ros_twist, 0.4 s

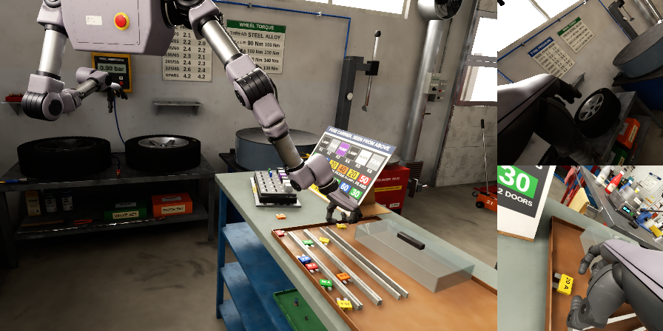R -5 -757 26, 0 -2 -100, 0 -100 2, 21, tips 15 21 108, 23 71 109, 5 43 75, -11 40 66, -27 38 60. L 408 288 310, 47 8 -88, -88 10 -46, 96, tips 15 12 123, 26 -105 124, 5 -106 125, -16 -106 122, -40 -102 103. Base. Camera -1001 -590 508, 94 15 -29, 18 -98 5

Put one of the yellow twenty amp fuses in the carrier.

right_twist: {linear: {x: 0.018, y: -0.013, z: -0.039}, angular: {x: -0.02, y: -0.01, z: 0.00}}
right_gripper: {position: 0.021}
right_thumb: {thumb_x: 0.000, thumb_y: 0.000, thumb_z: 0.000}
right_index: {index_x: 0.000, index_y: 0.000, index_z: 0.000}
right_middle: {middle_x: 0.000, middle_y: 0.000, middle_z: 0.000}
right_ring: {ring_x: 0.000, ring_y: 0.000, ring_z: 0.000}
right_little: {little_x: 0.000, little_y: 0.000, little_z: 0.000}
left_twist: {linear: {x: 0.000, y: 0.000, z: 0.000}, angular: {x: 0.00, y: 0.00, z: 0.00}}
left_gripper: {position: 0.096}
left_thumb: {thumb_x: 0.000, thumb_y: 0.000, thumb_z: 0.000}
left_index: {index_x: 0.000, index_y: 0.000, index_z: 0.000}
left_middle: {middle_x: 0.000, middle_y: 0.000, middle_z: 0.000}
left_ring: {ring_x: 0.000, ring_y: 0.000, ring_z: 0.000}
left_little: {little_x: 0.000, little_y: 0.000, little_z: 0.000}
cmd_vel: {linear: {x: 0.000, y: 0.000}, angular: {z: 0.000}}
